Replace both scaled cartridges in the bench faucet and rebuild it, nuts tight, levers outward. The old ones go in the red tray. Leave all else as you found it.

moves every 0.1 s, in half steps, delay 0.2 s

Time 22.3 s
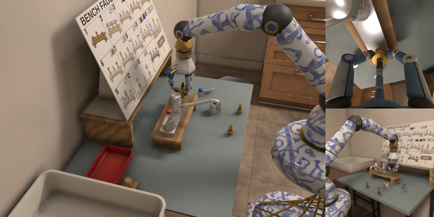C538 R520692526500600500455500590029t500477646i520511646m480510646e587604487

R500494502498390502500t500521489i475483484m527488484
R500494500498392502500
R500494500500392502500
R502494500500390502500
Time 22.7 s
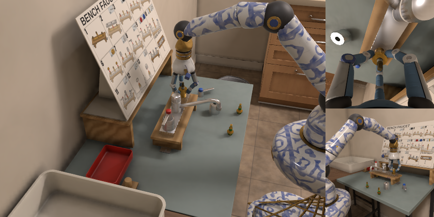C538 R520692526500600500404500528029t500477646i521511646m481511646e589603491

R502494500500392502500
R502494500500392502500i473484483
R502494500500392502500
R502494500500392502500
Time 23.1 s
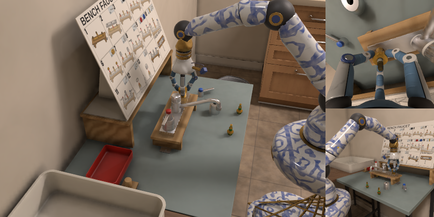C538 R520692526500600500414500450029t500478646i521511646m481512646e591604496

R502492502500390502500
R502492502500390502500
R502492502500392502500
R504492502500392502500
